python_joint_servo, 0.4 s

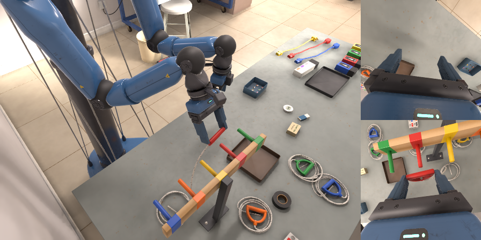R joints -18 16 110 -16 -103 -150, 573 -124 1085, 44 -15 -89, -33 -94 0, 69. L joints -10 12 101 0 -112 10, 492 141 981, 0 0 -100, 0 100 0, 94. Torso joints 801. Base. Camera 698 -566 1644, -32 59 -75, 89 46 -1
right.servo_j([-0.306, 0.280, 1.918, -0.286, -1.790, -2.618])
right.gripper.move(0.069)
left.servo_j([-0.178, 0.207, 1.755, 0.000, -1.962, 0.178])
left.gripper.move(0.094)
torso.move(0.801)
base.move(0.000, 0.000, 0.000)

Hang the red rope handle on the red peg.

right.servo_j([-0.253, 0.341, 1.814, -0.262, -1.737, -2.649])
right.gripper.move(0.059)
left.servo_j([-0.178, 0.207, 1.754, 0.000, -1.962, 0.178])
